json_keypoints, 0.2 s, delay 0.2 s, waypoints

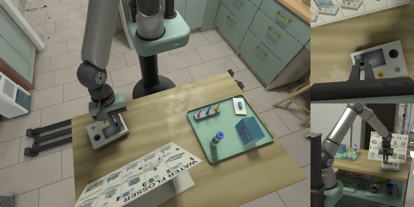R 543 -285 59, 26 0 -97, 1 -100 0, 9. Base. Camera 821 -197 605, -50 12 -86, 31 95 -5
{"arm": {"points": [512.1, -286.0, 175.4, 542.7, -270.8, 59.5, 542.8, -300.1, 59.4]}, "base": [0.0, 0.0, 0.000]}

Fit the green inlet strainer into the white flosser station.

{"arm": {"points": [511.3, -285.3, 165.2, 542.6, -271.9, 49.4, 542.8, -299.0, 49.4]}, "base": [0.0, -0.2, 0.000]}
